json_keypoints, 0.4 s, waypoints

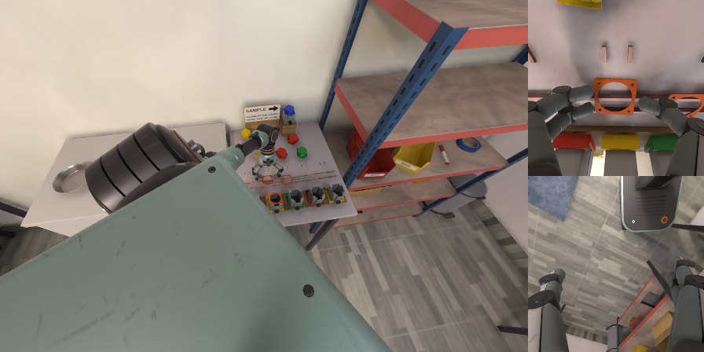R 182 -254 99, 0 0 -100, 0 100 0, 126, tips 0 -75 146, 12 74 147, -12 74 147. L 415 425 13, -17 -25 -95, 84 -55 -1, 51, tips 0 34 132, 12 -33 133, -12 -33 133. Base. Head 51 57. Camera 96 55 795, 34 42 -84, 78 -63 0
{"right": {"points": [181.1, -254.2, 219.3, 181.7, -327.5, 99.5, 181.7, -181.4, 99.1], "thumb": [0.0, -74.9, 145.6], "index": [11.5, 73.6, 146.7], "middle": [-11.5, 73.6, 146.7]}, "left": {"points": [435.3, 454.6, 127.0, 444.4, 405.3, 12.3, 385.4, 444.1, 12.8], "thumb": [0.0, 34.4, 131.7], "index": [11.5, -33.3, 132.5], "middle": [-11.5, -33.4, 132.9]}, "base": [0.0, 0.0, 0.000], "head": [0.894, 1.000]}

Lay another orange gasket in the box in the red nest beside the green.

{"right": {"points": [180.9, -254.2, 219.3, 181.5, -327.7, 99.5, 181.5, -181.6, 99.1]}, "left": {"points": [433.1, 452.7, 122.2, 442.8, 404.1, 7.3, 383.5, 443.0, 7.7], "thumb": [0.0, 34.5, 131.7], "index": [11.5, -33.6, 132.6], "middle": [-11.5, -33.1, 132.9]}, "head": [0.892, 1.000]}
